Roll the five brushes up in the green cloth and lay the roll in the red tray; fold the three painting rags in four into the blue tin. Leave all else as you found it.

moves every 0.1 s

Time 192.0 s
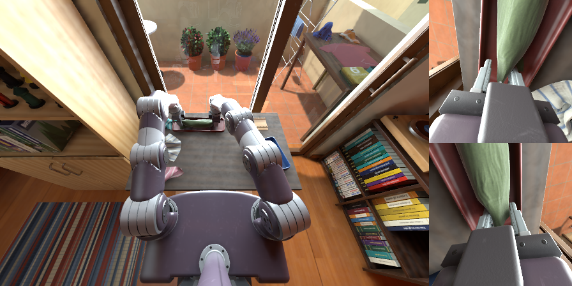C557 R504685413500597523499477597036e524600340 L444686412500598522501522402036e449589342 E500557

R506487497 L495486497
R506485497 L495485497
R506484496 L495484497
R506484496 L495483496
R506483495 L495483496
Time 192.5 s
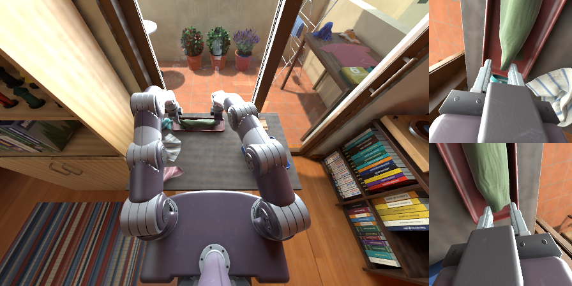C557 R506678411500597523499477597036e526592338 L442679411500597522501522403036e447583340 E500557

R507484495 L495484495
R508486493 L495486494
R509487491 L495487494
R510488490 L495489493
R510489490 L494489493
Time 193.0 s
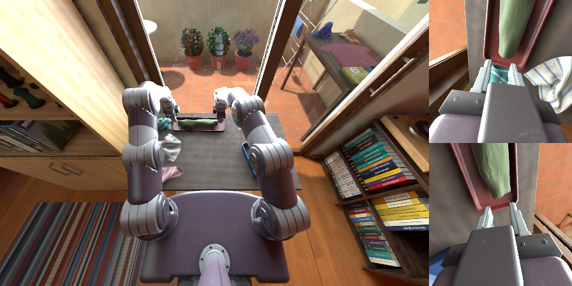C557 R510671408500597523499477597036e528583336 L439672408500597522501522403036e446577338 E500557

R509490489 L494489493
R507491490 L495489494
R505494493
R504497496 L499497498
L500499499
